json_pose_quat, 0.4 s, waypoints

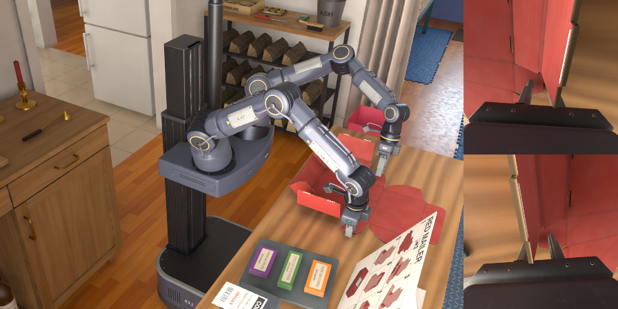R 602 -216 19, -1 24 -97, -1 97 24, 30. L 599 141 19, 1 -23 -97, -1 97 -23, 30. Base. Camera 783 -1352 990, -39 74 -55, 87 49 3
{"right": {"position": [0.602, -0.216, 0.019], "rotation": [0.003, 0.003, -0.993, -0.119], "gripper": 0.030}, "left": {"position": [0.599, 0.141, 0.019], "rotation": [0.002, -0.005, 0.993, -0.117], "gripper": 0.030}, "base": [0.000, 0.000, 0.000]}

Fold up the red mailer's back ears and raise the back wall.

{"right": {"position": [0.603, -0.197, 0.037], "rotation": [0.004, 0.007, -0.987, -0.164]}, "left": {"position": [0.600, 0.121, 0.038], "rotation": [-0.002, -0.006, 0.987, -0.161]}}
